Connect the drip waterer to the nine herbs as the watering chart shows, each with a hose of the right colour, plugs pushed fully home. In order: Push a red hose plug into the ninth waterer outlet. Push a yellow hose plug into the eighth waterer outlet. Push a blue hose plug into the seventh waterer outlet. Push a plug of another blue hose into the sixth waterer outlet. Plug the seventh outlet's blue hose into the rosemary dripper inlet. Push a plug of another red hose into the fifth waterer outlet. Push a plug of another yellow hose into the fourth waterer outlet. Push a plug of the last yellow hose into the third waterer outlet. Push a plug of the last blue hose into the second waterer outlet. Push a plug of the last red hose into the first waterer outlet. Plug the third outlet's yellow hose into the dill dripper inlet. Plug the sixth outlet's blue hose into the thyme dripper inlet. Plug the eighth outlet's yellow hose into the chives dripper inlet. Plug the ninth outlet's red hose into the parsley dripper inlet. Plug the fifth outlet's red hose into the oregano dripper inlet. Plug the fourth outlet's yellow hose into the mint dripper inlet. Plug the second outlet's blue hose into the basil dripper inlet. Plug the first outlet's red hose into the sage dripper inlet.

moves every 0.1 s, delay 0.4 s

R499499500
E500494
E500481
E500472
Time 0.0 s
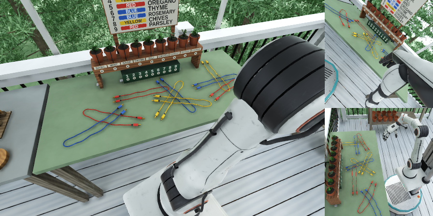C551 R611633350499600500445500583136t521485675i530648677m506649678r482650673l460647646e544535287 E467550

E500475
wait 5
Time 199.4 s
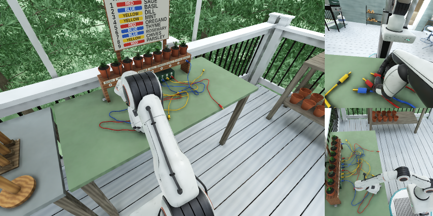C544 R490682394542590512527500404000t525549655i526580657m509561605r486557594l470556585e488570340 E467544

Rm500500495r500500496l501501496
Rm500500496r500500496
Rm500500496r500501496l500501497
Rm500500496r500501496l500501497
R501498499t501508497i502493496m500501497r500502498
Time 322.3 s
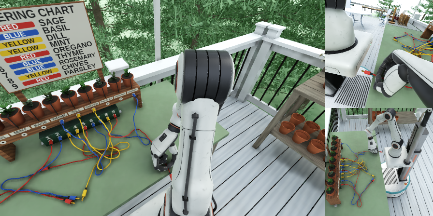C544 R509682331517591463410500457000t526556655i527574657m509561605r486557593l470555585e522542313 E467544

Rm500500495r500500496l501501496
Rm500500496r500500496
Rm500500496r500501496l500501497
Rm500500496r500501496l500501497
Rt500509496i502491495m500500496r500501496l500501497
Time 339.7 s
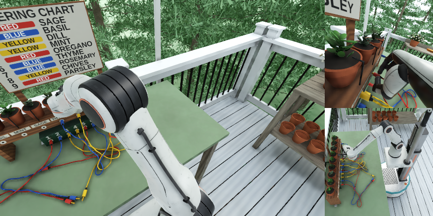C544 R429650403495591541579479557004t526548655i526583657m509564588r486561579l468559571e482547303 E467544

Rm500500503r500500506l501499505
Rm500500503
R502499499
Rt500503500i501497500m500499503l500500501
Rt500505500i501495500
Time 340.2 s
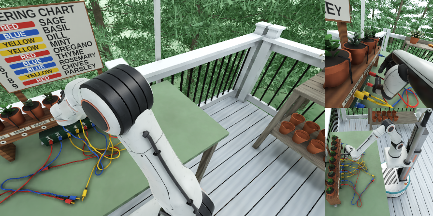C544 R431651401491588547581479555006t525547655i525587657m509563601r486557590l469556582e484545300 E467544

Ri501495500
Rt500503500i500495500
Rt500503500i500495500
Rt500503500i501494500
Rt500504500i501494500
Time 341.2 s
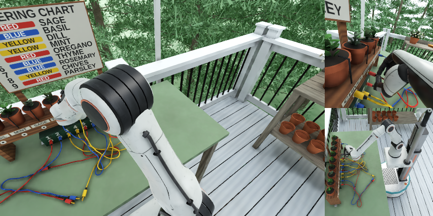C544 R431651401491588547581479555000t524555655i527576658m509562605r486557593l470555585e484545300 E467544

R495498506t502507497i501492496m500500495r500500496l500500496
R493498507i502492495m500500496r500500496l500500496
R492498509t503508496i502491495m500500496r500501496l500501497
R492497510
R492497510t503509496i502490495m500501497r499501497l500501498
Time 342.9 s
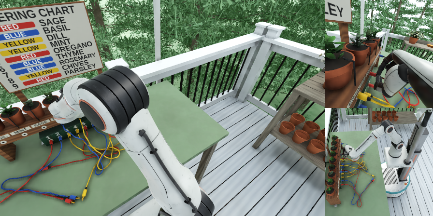C544 R430650403492588548582479553000t524555655i528576658m509564590r485561581l469559573e482546303 E467544

R504480496499497500500t500492501m500499505r500501504l500500502
R504465491499493501500m500500503r500500503l501500502
R502466478499488502500l501500502
R497478466498484502500l501500502
R486493463498483502500i500499500r500499501
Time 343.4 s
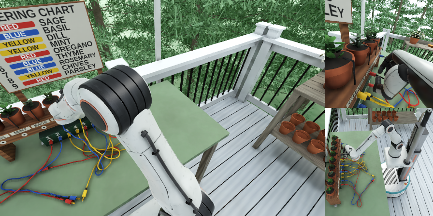C544 R430649402491587548581479554006t524547655i526587657m509562603r486558590l469557580e484545301 E467544

R475503464498482502500r500499501l500499502
R470507466497482501500
R469505466497482501500l501499501
R470502466497483502500
R469501466496483502500
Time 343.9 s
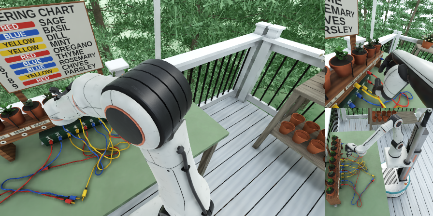C544 R427637389478588542566482573011t525544655i525590657m509562606r486558593l470557583e500537288 E467544

R468500466496482501500
R468499466497481501500
R469501466496482501500
R469504467496482501500
R470512469496482501500
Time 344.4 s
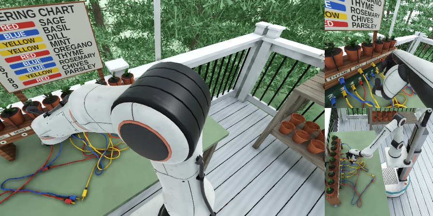C544 R409640369464589528539487591010t525544655i525589657m509562606r486557594l470555585e505535283 E467544

R472520470496482501500
R475528474497482501500
R478533477497482501500
R480537479496482500500
R481537482497483500500
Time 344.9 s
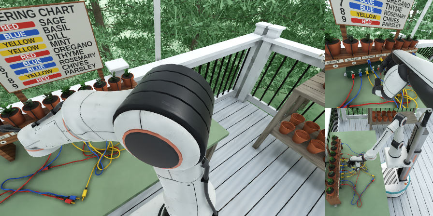C544 R393641351458590512510492599010t525544655i525589657m509562606r486557594l470555585e505535281 E467544

R487536487497486501500
R494534493498491501500
R497530496498494500500
R498516498
R500503500500500501500
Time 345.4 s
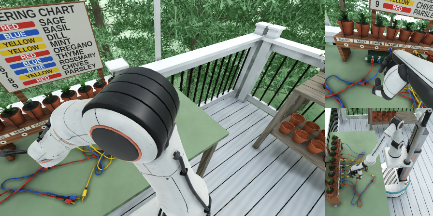C544 R380659336459591492476498597010t525544655i525589657m509562606r486557594l470555585e494538285 E467544

hold
hold
R496510501501499499500t500504500i500496500
R492521502501498497500t500503499i500497499m500500499r500500499
R494521501t500501500i500498500m499500500r500501500
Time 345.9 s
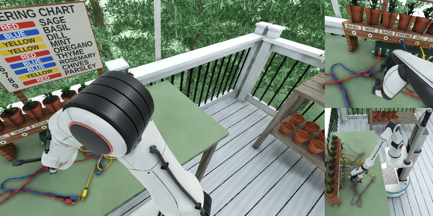C544 R377673332460590484463501593010t525544655i525589657m509562606r486557594l470555585e486541288 E467544

R498514500t500501499i500498499m500500499r500500499
R501510500501500500500t500505498i501494498m500500497r500500497l500501497
R501508500t500500499i500499500m500500501r500499500l500501500
R502504500t500503499i500496499m500500499r500500499l500500499
Rt499498502i499502502m500500502r500500502l500499502
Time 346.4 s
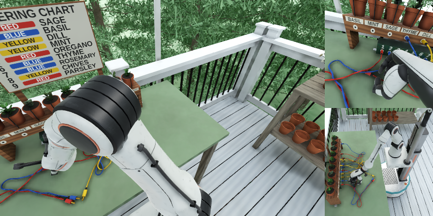C544 R375680332463592484462501592006t525547654i525587656m509562605r486557594l470555584e480545290 E467544

hold
R501501499i499503501
Rt499497502i499503501
Rt500501502i500498501
Rt500504501i500496501
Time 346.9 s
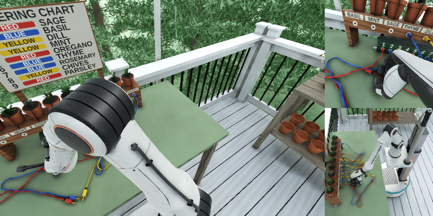C544 R374683332463592485462500592002t525549653i526584656m509561603r486557593l470556583e477546291 E467544

Ri500495500
Rt500504500i501495500
Rt500503500i501495500
Ri500495500
Rt499503500i500495500
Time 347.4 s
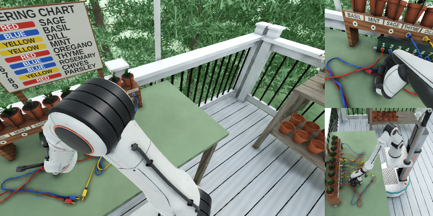C544 R374683332463592485462500592001t525551655i525584657m509561605r486557594l469555585e477546291 E467544

Rt499503500i500495500
Rt499503501i501495500
Rt499504500i501495499
Rt499500499i500499499
Rt500503498i501496497m500501499r500500499l501500499
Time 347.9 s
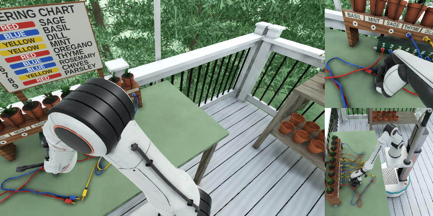C544 R374683332463592485462500592000t525555654i526577657m509561605r486557594l469555585e477546291 E467544

Rt500506497i501493496m500500496r500500496l501501496
R502502499t500508497i501491496m500500495
Rm500500495r500500496l501501496
Rm500500495r500500496l501501496
Rm500500496r500500496
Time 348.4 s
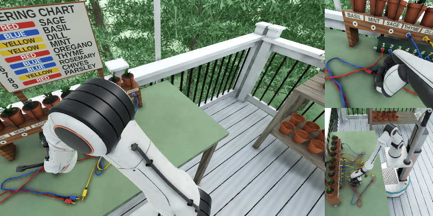C544 R374683332463592485462500592000t525556654i527576657m509562605r486557594l470555585e477546291 E467544

Rm500500496r500501496l500501497
Rm500500496r500501496l500501497
R502502499t500509496i502490495m500500496r499501496l500501497
R504499498t500510495i502489494m500501496r499501497l500501497
R507497496r499501497
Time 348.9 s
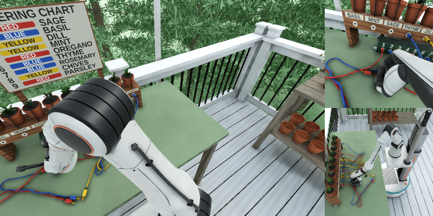C544 R374683332463592485462500592000t525556654i526576657m509562597r486557587l470557578e477546291 E467544

R512496491500499500500t501511495m500502498r500502498l500501498
R516495487500498501500t500507497i501492496
R517497484500498500500t500505498i501494498m500501499r500502499
R516499482500498500500i501494497r499502499
R512501484499498499500t500507497i501492496
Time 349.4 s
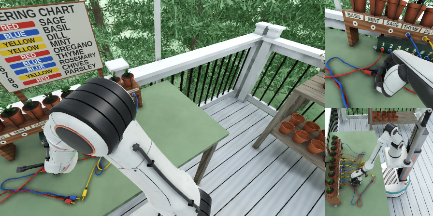C544 R376683332463592485462500592000t525556655i526576657m509563590r486558581l469559573e479545291 E467544

R509502488499498499500t500506497i501493496
R504501493t500507496
Rt500506497i501494497
hold
hold
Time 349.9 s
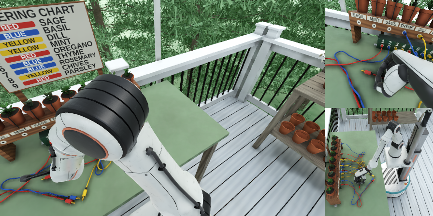C544 R383682323464592483459500591000t525556655i526576658m509564589r485561579l469560572e484542287 E467544

hold
hold
Rt500503497i501497497m500499502r500500502l501499502
Rt500496499i500505499m500498509r500499505l501498505
Rt500490499i499512499m499499509r500497511l501497510
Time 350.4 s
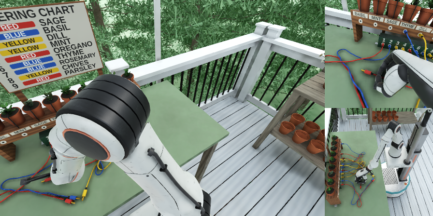C544 R384682321465592483458501591000t525556655i526576658m509564589r485561579l469560572e485542287 E467544

Rt499489500i498513500m499499512r500498506l501498506
Rr500500503l500499502
Rm500499505r500500503l500500503
Rm500500502l501499503
Rr500500503l501500503
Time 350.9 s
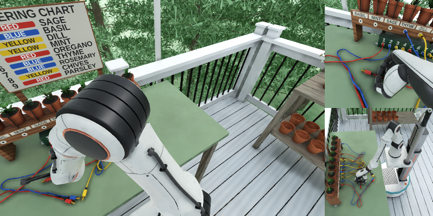C544 R384682321465592483457501590000t525551654i526581656m509562597r486559586l469557578e485542287 E467544

Ri500499500r500499502
Rr500499502l500500501
hold
hold
R501496500
R502493500
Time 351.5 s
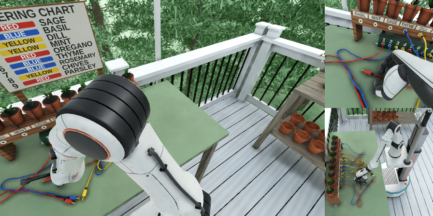C544 R384682321465592483457501590010t524544654i525590657m509561605r486557593l470556584e485542287 E467544

R502489500500499501500
R502486500
R504482499499500502500
R507481498499500503500
R507487498499500502500
R504495499499500501500
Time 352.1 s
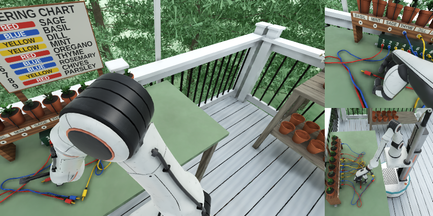C544 R385680321464592482457500590010t524544654i525589657m509561605r486557594l469555585e487541286 E467544

hold
hold
hold
hold
R500499501
